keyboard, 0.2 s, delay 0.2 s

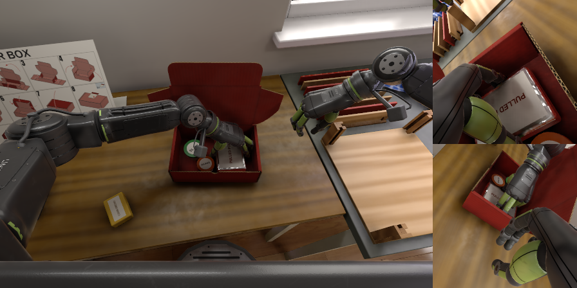R 249 464 342, 0 100 -1, -100 0 3, 21, tips 15 28 124, 24 64 125, 7 65 125, -10 40 66, -21 39 60. L 43 581 335, 0 100 0, -100 0 -7, 96, tips 15 12 123, 24 -104 125, 6 -104 125, -10 -42 60, -22 -40 55. Base. Head 0 57. Camera 1407, 0 84 54, 100 0 0

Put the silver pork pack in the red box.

R> x1 L> r30 s1 x1 thumb 0 -1 0 ring 0 0 1 little -1 0 0
